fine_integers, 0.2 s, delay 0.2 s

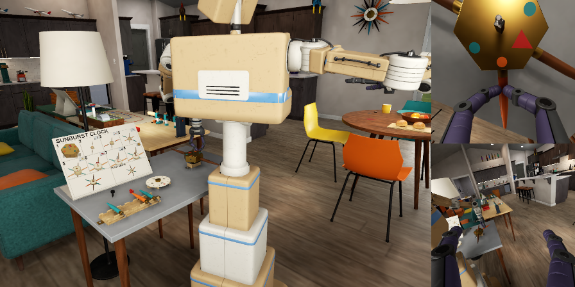R 233 -453 494, 54 83 -14, 79 -56 -27, 126, tips 0 -74 146, 0 74 147. L 383 371 71, -1 -1 -100, -17 99 0, 1, tips 0 8 142, 0 -10 144. Base. Camera -1069 -385 637, 87 38 -31, 40 -92 -2
23250,-45303,49404,-17938,-6774,-13448,12610,0,-7438,14612,0,7362,14674,38302,37115,7110,2674,-31217,68,97,0,769,14197,0,-989,14439,0,0,0

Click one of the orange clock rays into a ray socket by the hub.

23644,-45204,49375,-17953,-6777,-13436,12610,0,-7436,14613,0,7360,14675,38867,37281,7021,2712,-31238,24,2923,0,2232,14665,0,-2275,14741,10,2,-3
